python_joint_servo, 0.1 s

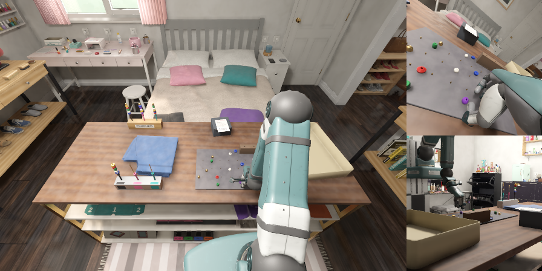R joints 18 48 136 -40 8, 440 -108 855, 4 8 -100, 91 -42 0, 15, tips 17 26 106, 17 68 108, 7 44 74. Torso joints 725. Base. Head -8 47. Camera -7 162 1680, 69 -10 -71, -14 -99 0
arm.servo_j([0.317, 0.834, 2.365, -0.695, 0.144])
arm.gripper.move(0.015)
arm.move_thumb(0.017, 0.026, 0.106)
arm.move_index(0.017, 0.068, 0.108)
arm.move_middle(0.007, 0.044, 0.074)
torso.move(0.725)
base.move(0.000, 0.000, 0.000)
head.move(-0.140, 0.812)

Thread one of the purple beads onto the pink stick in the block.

arm.servo_j([0.331, 0.856, 2.374, -0.738, 0.280])
arm.move_thumb(0.017, 0.025, 0.106)
arm.move_index(0.017, 0.069, 0.108)
arm.move_middle(0.007, 0.043, 0.073)
